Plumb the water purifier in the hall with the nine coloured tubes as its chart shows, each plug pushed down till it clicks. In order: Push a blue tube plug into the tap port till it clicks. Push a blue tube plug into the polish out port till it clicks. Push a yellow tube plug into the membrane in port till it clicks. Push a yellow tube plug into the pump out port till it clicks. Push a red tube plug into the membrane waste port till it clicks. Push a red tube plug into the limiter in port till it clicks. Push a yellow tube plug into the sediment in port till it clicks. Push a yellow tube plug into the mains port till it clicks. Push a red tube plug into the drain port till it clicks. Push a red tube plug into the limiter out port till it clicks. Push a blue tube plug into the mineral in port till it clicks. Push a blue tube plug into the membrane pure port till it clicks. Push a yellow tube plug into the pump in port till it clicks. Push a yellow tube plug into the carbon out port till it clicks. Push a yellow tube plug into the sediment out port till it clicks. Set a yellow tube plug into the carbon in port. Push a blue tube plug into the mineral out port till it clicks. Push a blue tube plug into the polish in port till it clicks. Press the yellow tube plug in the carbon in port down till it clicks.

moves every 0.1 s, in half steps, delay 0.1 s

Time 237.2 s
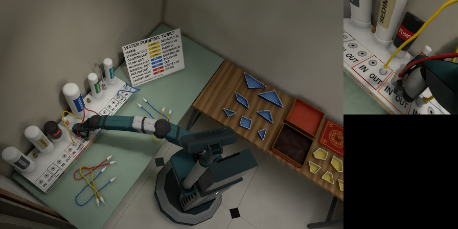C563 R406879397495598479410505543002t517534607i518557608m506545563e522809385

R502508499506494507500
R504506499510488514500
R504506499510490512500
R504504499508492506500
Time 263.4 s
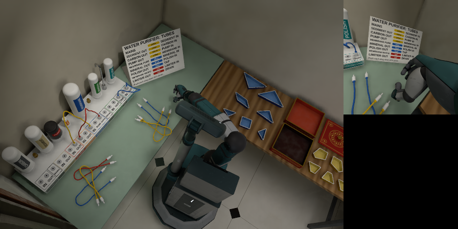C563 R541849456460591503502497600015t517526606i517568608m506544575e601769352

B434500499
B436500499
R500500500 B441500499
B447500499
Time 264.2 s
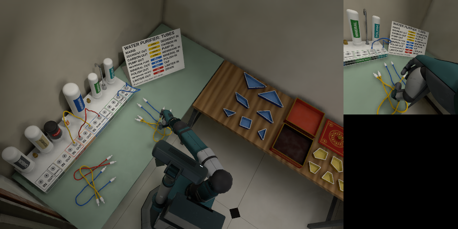C563 R521849414460591504502497600015t517526606i517568608m506544575e581769310

B499500506
B501500515
B500500526
B500500535
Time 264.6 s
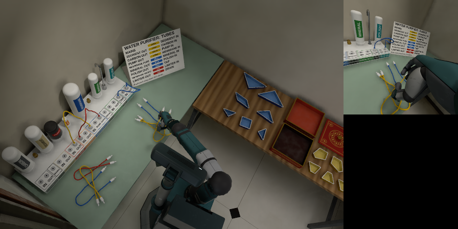C563 R518849412459591503500497600015t517526606i517568608m506544575e580769309

R500500500 B500500543
R498500499 B500500552
B500500559
B500500566
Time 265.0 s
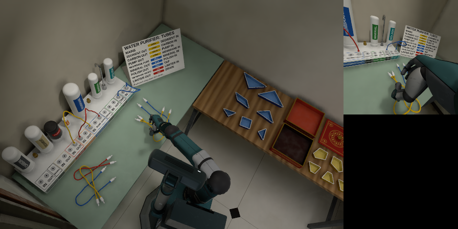C563 R505849404459591498488497599015t517526606i517568608m506544575e579769310

B500500571
B500500576
B500500579
B500500582
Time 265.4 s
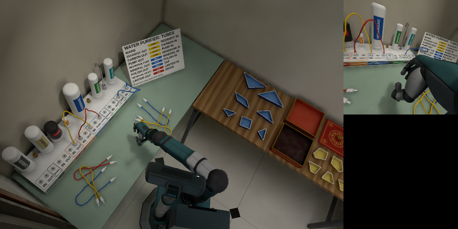C563 R485849388461591490468497595015t517526606i517568608m506544575e577769312

B500500583
B500500583
B500500582
B500500579
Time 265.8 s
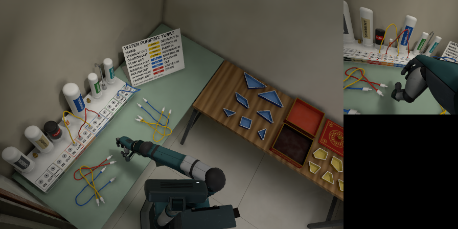C563 R466849365464591480446497584015t517526606i517568608m506544575e574769313

B500500577
B500500572
B500500567
B500500560
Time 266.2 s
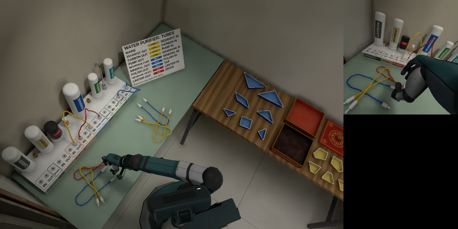C563 R455849339470591473428497569015t517526606i517568608m506544575e571769313

B500500553
B500500544
B500500535
B500500526
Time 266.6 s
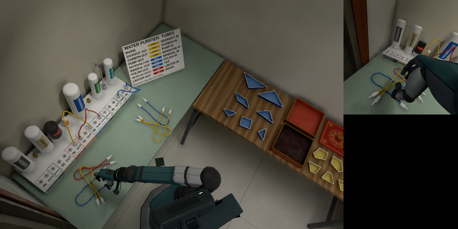C563 R450849320475591468418497557015t517526606i517568608m506544575e570769313

R501500502 B500500517
B500500508
hold
hold
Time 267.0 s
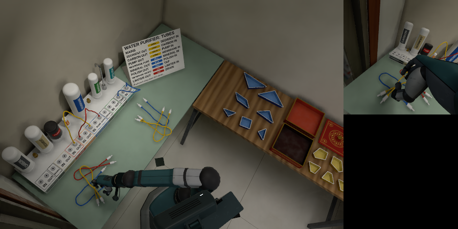C563 R449849314476591467415497552015t517526606i517568608m506544575e569769313

R495510497488510489500t499495500i499505500
R492520494479522477500t498488506i498515509
R487524491475528472500t499484514i497521518
R489524491475530472500t500483516i499517515
